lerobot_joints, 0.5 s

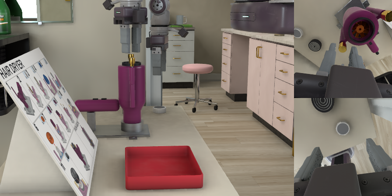R joints 15 33 35 107 2 4 -2, 356 -268 153, 0 0 -100, -26 -97 0, 93. L joints -33 40 25 71 -1 43 163, 462 -66 246, 1 0 -100, 76 65 1, 30. Torso joints 823. Base. Camera 499 1253 361, -6 -98 -20, -100 7 0
{"right_j1.pos": 14.9, "right_j2.pos": 33.5, "right_j3.pos": 34.9, "right_j4.pos": 107.1, "right_j5.pos": 2.0, "right_j6.pos": 4.4, "right_j7.pos": -2.1, "right_grip.pos": 99, "left_j1.pos": -32.6, "left_j2.pos": 39.9, "left_j3.pos": 25.3, "left_j4.pos": 71.3, "left_j5.pos": -0.7, "left_j6.pos": 43.2, "left_j7.pos": 163.4, "left_grip.pos": 32, "t1.pos": 823.0, "forward.pos": 0.0, "left.pos": 0.0, "turn_left.pos": 0.0}

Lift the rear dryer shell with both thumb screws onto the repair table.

{"right_j1.pos": 4.0, "right_j2.pos": 26.4, "right_j3.pos": 30.8, "right_j4.pos": 109.5, "right_j5.pos": 1.0, "right_j6.pos": 13.3, "right_j7.pos": -8.4, "right_grip.pos": 100, "left_j1.pos": -24.6, "left_j2.pos": 25.5, "left_j3.pos": 27.9, "left_j4.pos": 83.6, "left_j5.pos": -0.6, "left_j6.pos": 42.7, "left_j7.pos": 155.4, "left_grip.pos": 32, "t1.pos": 822.9, "forward.pos": -0.1, "left.pos": 0.1, "turn_left.pos": 0.0}
